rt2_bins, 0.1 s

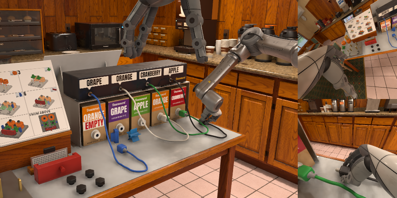R 558 -515 24, 51 -26 -82, -46 -89 0, 27, tips 14 26 135, 26 69 136, 6 70 136, -11 44 71. L 431 491 508, 0 0 -100, -100 0 0, 104, tips 9 10 133, 25 -112 135, 7 -113 135, -11 -113 131. Base. Camera 260 997 580, 36 -89 -28, -93 -38 2

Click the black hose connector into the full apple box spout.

0 128 128 128 128 128 128 228 130 142 125 127 122 127 128 122 126 128 128 127 128 128 128 128 128 128 0 128 128 128 128 128 128 128 128 128 128 128 128 128 128 128
